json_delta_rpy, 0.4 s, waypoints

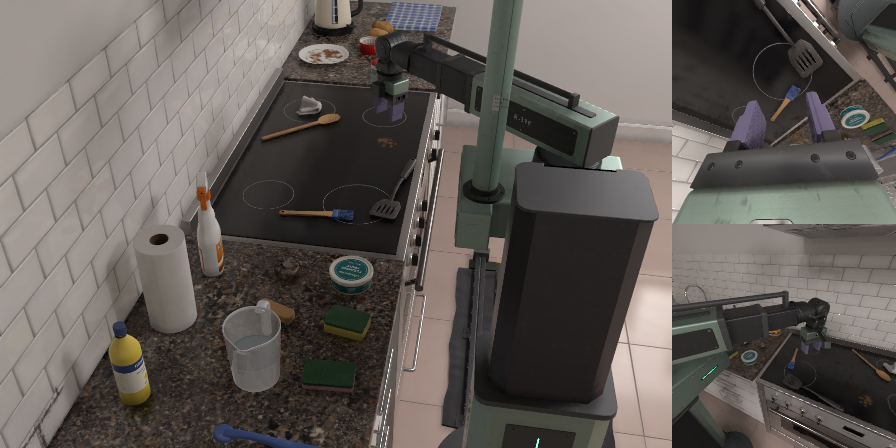R 422 423 271, -1 0 -100, -69 -73 1, 52. Base. Camera -1371 242 1206, 79 15 -59, 17 -98 -1

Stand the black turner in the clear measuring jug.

{"arm": {"position": {"x": 97.1, "y": -35.4, "z": 0.1}, "rotation": {"roll": -0.2, "pitch": -0.5, "yaw": 26.0}}}
